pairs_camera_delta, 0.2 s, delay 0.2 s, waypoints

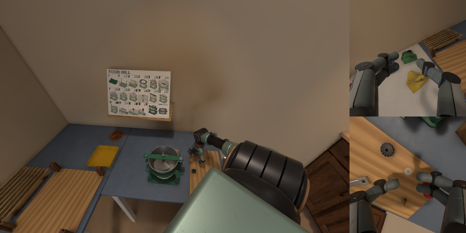R 151 291 927, -2 78 62, -54 -54 65, 28, tips 0 -23 129, 12 22 130, -12 22 131. L -585 443 299, -91 11 40, 36 -25 90, 32, tips 0 25 145, 12 -24 147, -12 -24 147. Base. Head -48 40. Camera 896, 0 -77 -64

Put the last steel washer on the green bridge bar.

R: position x=+9 y=+15 z=+19 rotation rx=+1.4 ry=-3.2 rz=-4.7 grip=-1 thumb thumb_x=+0 thumb_y=+0 thumb_z=+0 index index_x=+0 index_y=-1 index_z=+0 middle middle_x=+0 middle_y=+0 middle_z=+0 | L: position x=+0 y=+0 z=+0 rotation rx=+0.0 ry=+0.2 rz=+0.2 grip=+1 thumb thumb_x=+0 thumb_y=+1 thumb_z=+0 index index_x=+0 index_y=+0 index_z=+0 middle middle_x=+0 middle_y=-1 middle_z=+0 | base forward=+0 left=-1 turn_left=+0.0
